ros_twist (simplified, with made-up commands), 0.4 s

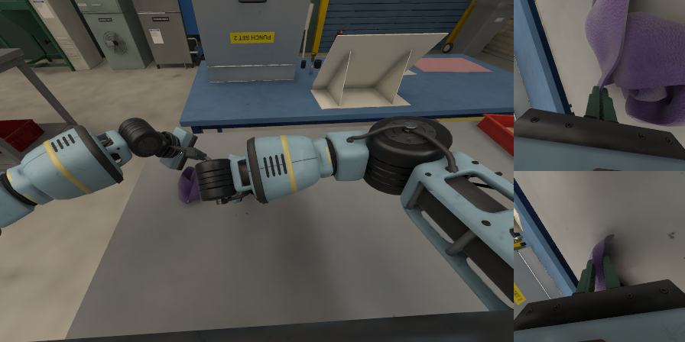R 557 8 56, 63 -25 -74, -68 28 -68, 16. L 659 157 57, 49 -42 -76, -58 50 -65, 3. Base. Head -3 48. Camera 203 -4 480, 67 -3 -74, -5 -100 0

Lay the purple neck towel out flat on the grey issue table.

right_twist: {linear: {x: 0.001, y: -0.024, z: 0.124}, angular: {x: 0.09, y: 0.28, z: 0.14}}
right_gripper: {position: 0.010}
left_twist: {linear: {x: -0.020, y: 0.002, z: 0.127}, angular: {x: 0.16, y: 0.23, z: 0.26}}
left_gripper: {position: 0.003}
cmd_vel: {linear: {x: 0.000, y: 0.000}, angular: {z: 0.000}}
head: {pan: 0.00, tilt: 0.00}
